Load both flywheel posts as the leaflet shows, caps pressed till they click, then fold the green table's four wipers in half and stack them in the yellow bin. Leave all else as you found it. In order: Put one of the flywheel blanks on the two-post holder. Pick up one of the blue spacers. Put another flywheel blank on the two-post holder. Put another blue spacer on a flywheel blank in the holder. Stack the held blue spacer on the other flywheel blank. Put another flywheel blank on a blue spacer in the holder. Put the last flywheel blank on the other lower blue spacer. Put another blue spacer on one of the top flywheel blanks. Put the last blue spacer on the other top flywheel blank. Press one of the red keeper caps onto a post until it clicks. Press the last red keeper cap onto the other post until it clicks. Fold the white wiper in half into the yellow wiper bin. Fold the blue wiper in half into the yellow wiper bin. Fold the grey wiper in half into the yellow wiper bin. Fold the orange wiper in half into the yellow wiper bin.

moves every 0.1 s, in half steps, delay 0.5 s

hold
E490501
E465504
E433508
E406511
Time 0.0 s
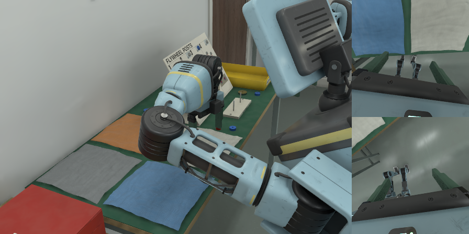C527 R601619536500600500569499572110e679564543 L519639504500600499570500572110e488596434

E396512
E406511
E435507
hold
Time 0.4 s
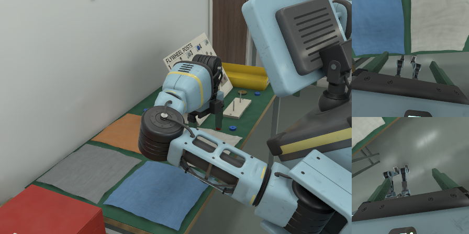C527 R601619536500600500569499572110e679564543 L519639504500600499570500572110e488596434

hold
hold
hold
hold
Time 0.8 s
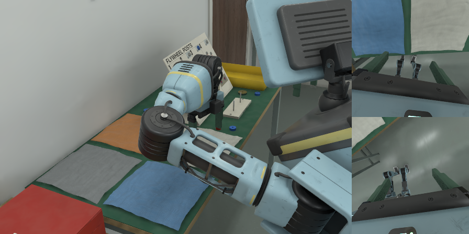C527 R601619536500600500569499572110e679564543 L519639504500600499570500572110e488596434

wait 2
E488497
E463489
E429478
E399468
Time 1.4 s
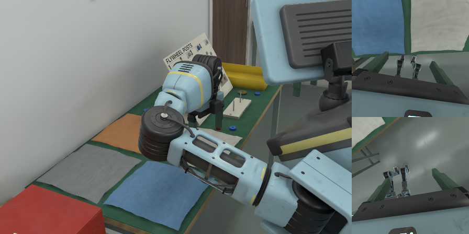C527 R601619536500600500569499572110e679564543 L519639504500600499570500572110e488596434

E381462
E379461
E394466
E423476
hold
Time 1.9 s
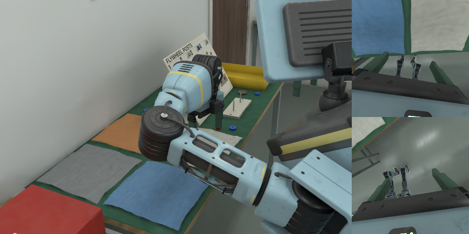C527 R601619536500600500569499572110e679564543 L519639504500600499570500572110e488596434

hold
hold
hold
hold
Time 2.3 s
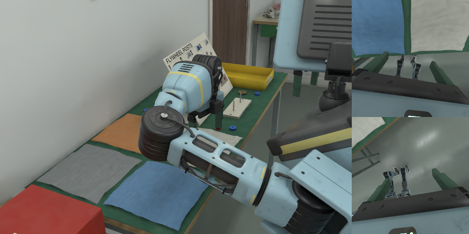C527 R601619536500600500569499572110e679564543 L519639504500600499570500572110e488596434

hold
hold
E504500
E517501
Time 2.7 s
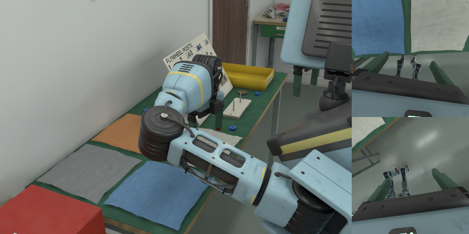C527 R601619536500600500569499572110e679564543 L519639504500600499570500572110e488596434

E537502
E561503
E586505
E609506
E630508
E647509
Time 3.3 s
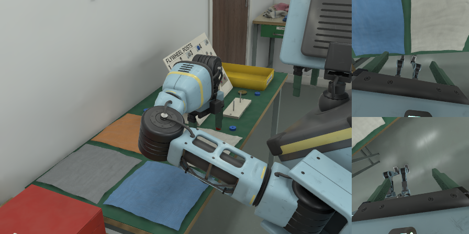C527 R601619536500600500569499572110e679564543 L519639504500600499570500572110e488596434

E661509
E671510
E677510
E678510
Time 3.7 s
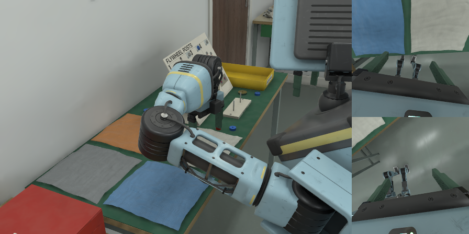C527 R601619536500600500569499572110e679564543 L519639504500600499570500572110e488596434

E674510
E667510
E655509
E640508
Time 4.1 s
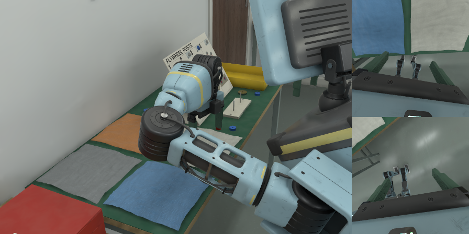C527 R601619536500600500569499572110e679564543 L519639504500600499570500572110e488596434

E620507
E599506
E574504
E548503
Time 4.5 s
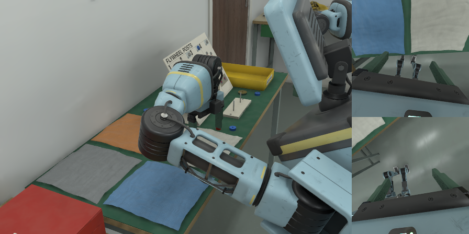C527 R601619536500600500569499572110e679564543 L519639504500600499570500572110e488596434

hold
hold
hold
hold
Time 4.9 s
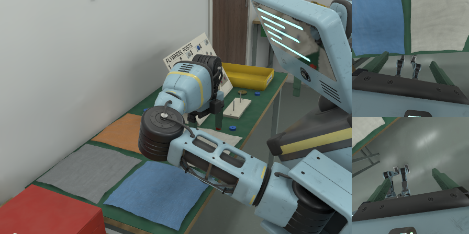C527 R601619536500600500569499572110e679564543 L519639504500600499570500572110e488596434

hold
hold
hold
E493501
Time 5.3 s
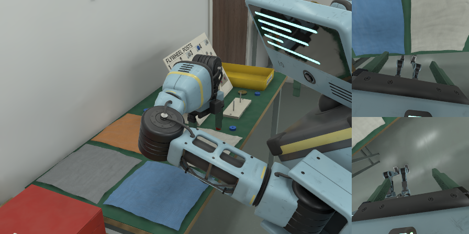C527 R601619536500600500569499572110e679564543 L519639504500600499570500572110e488596434

E473505
E443511
E410518
E381524
E361528
E352530
E354529
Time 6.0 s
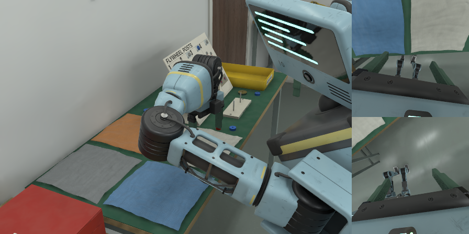C527 R601619536500600500569499572110e679564543 L519639504500600499570500572110e488596434

E367527
E390522
E421516
hold
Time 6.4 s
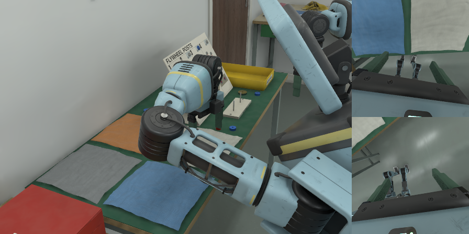C527 R601619536500600500569499572110e679564543 L519639504500600499570500572110e488596434

hold
hold
hold
hold
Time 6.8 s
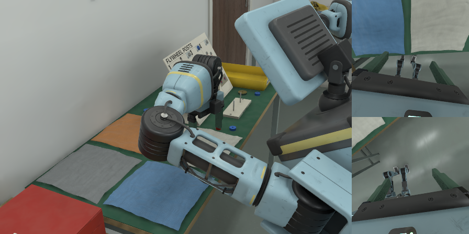C527 R601619536500600500569499572110e679564543 L519639504500600499570500572110e488596434

hold
hold
R500498500 L500498500
R500490500e502486494 L500488500e499508504
R501474498e503468487 L500474500e499508507
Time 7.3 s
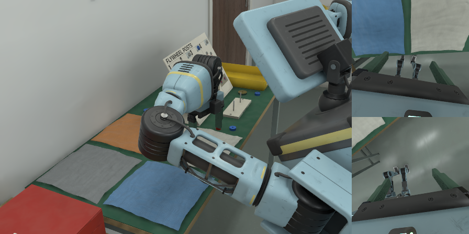C527 R601619536500600500569499572110e679564543 L519639504500600499570500572110e488596434

R501460498e503456484 L501462498e502496507
R501452498e502452486 L501452498e505486507
R500450500502500501500e503452487 L500448500502500501500e505480507
R500456500e501454490 L500456500e505476504
R500458500e499456492 L500460500e506472502
R500460500e499456492 L500460500e506470502
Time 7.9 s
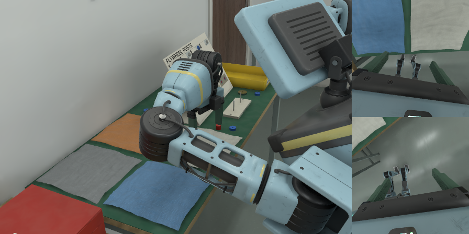C527 R601615536500600501569499572110e679561542 L519635504500600499570500572110e487597435

R500462500e501456493 L500460500e506470502
R500462500e500456494 L500462500e506470502
R500460500e500456494 L500460500e506470502
R500458500e498454493 L500460500e506470502
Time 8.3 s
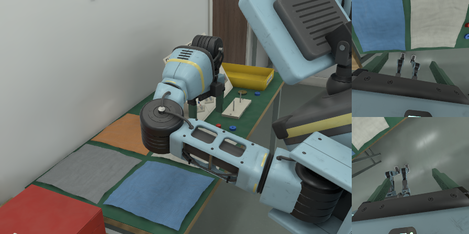C527 R601604536500600501569499572110e680550539 L519624504500600500570500572110e488592436

R499464502e497454495 L500466500e507472501
R499478502498500499500e497460497 L497480500498500499500e506480500
R499494502 L497496500e503496503
Le502504504
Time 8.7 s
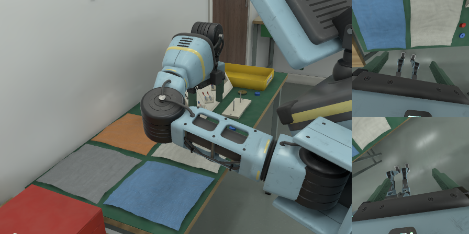C527 R601595536500600501569499572110e680541537 L519615504500600500570500572110e490586437

hold
hold
hold
L500500500
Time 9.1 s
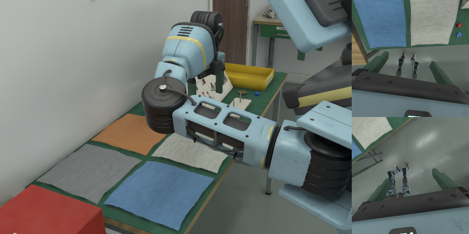C527 R601589536500600501569499572110e679531536 L519608504500600499570500572110e491580437

B501498501
B503495503
B506490505
B509486506
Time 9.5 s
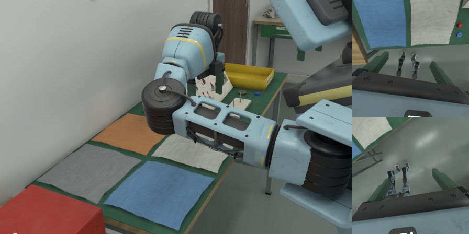C527 R601589536500600501569499572110e679530536 L519609504500600499570500572110e491581437

B511483508
B513480510
B515477512
B517474513
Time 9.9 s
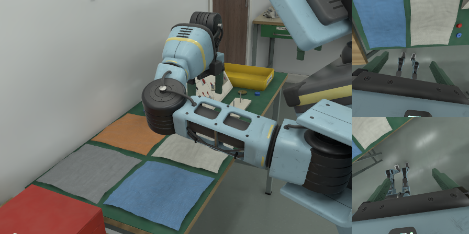C527 R601589538500600501569499572110e679530538 L519609504500600500569500572110e491581438

B518471514
B520468516
B521466517
B522465517
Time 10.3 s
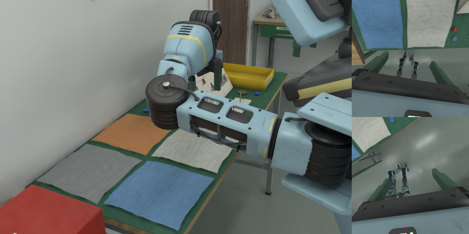C527 R600589547500600501567499574110e678530547 L518609511500600500567500574110e493581443

B523464518
B524464519
B524463519
B524463518
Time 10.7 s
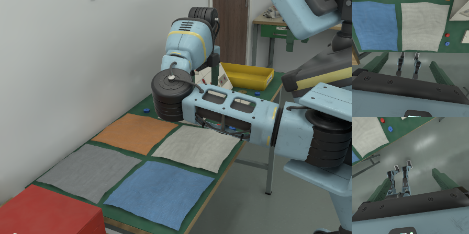C527 R598589561500600501563499577110e676530565 L518609522500600500564500577110e495581452

B524463518
B523464518
B522465518
B521467517
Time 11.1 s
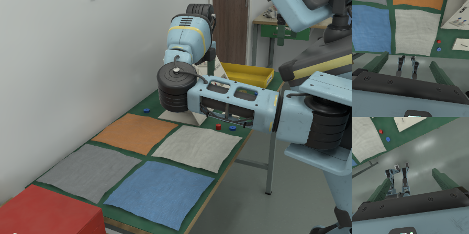C527 R594589579500600501559499581110e671530586 L516609535500600500559500580110e498581464

B520469516
B519471515
B517473513
B515476511
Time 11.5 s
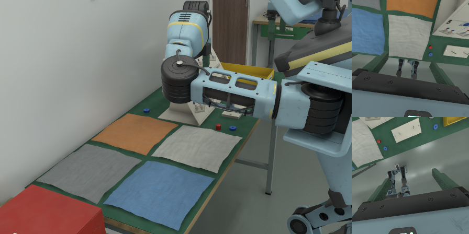C527 R589589596500600501554499584110e666530608 L514609548500600499555500584110e499581476

B513479510
B511483509
B509486507
B506490505
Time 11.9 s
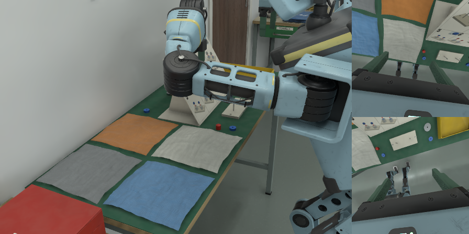C527 R584589610500600501550499586110e660530627 L511609559500600499551500586110e500581486

B504494503
hold
hold
hold
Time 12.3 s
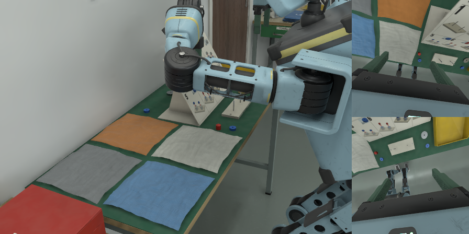C527 R580589620500600501548499588110e656530639 L510609566500600499548500588110e501581494

hold
hold
L483506499504502499500e497494485
L465514497512506499500e494490466
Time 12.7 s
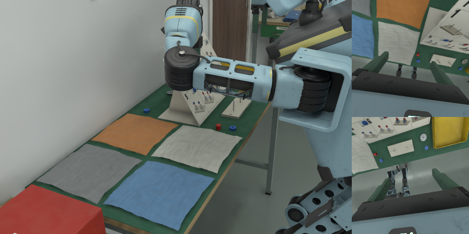C527 R579589622500600501547499588110e654530643 L509609568500600499548500588110e501581496

L445520496519508497500e491494451
L431524498524510496500e491506446
L424528498524512496500
L425528499525512498500
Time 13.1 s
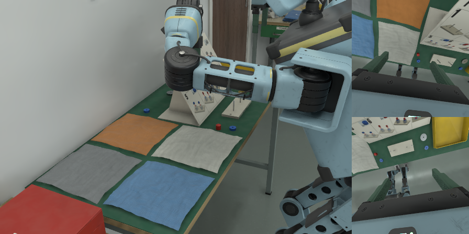C527 R580589622500600501547499588110e655530643 L509609568500600500548500588110e501581496

L426532508525510498500
L431532519524510496500
L433534525524512496500e498542508
L432534528524510496500
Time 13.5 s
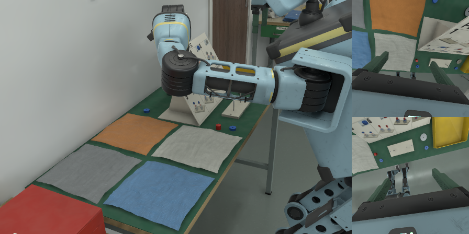C527 R580589622500600501547499588110e654530643 L496614567503599514553486583110e499580486

L431534527522510497500
L436532526522510497500
L448528523518508498500
L462520515514506500500
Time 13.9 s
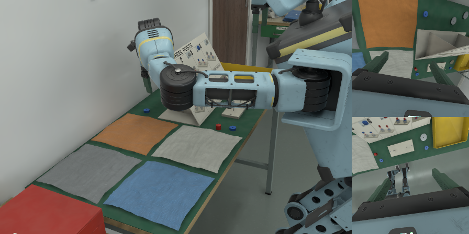C527 R580589622500600501547499588110e655530643 L480621570509594532560469574110e498588481

L481508508
hold
hold
hold
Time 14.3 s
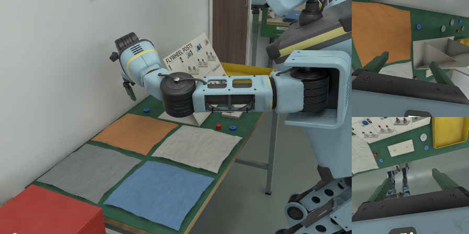C527 R579589622500600501547499588110e655530643 L465628576515587547564456563110e498596486

R498516508500500500497e495516518
R496532519500500500491e493530533
R494550530e492534534
R493562536500500500495
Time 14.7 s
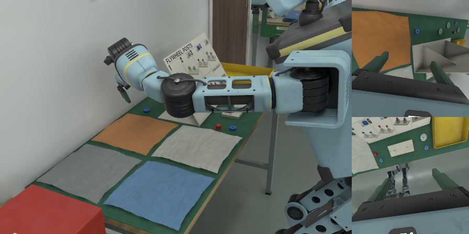C527 R580589622500600501547499588110e655530643 L462630577515585551565453560110e499597489

R492568539
R493568540500500500494
R493570540
R493570540500500500494
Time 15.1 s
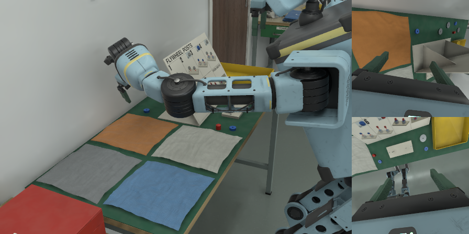C527 R579594624500600501547499588101e654533647 L462630577515585551565453560110e499597489

R493568540
R492568539501500502494
R492568539
R493568540500502500495
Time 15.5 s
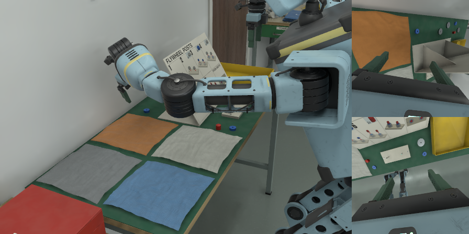C527 R577609633500600500547500588090e652540653 L462630577515585550565453560110e499597489

R493568540
R493568540500500500494
R493568540
R493566540501500502497
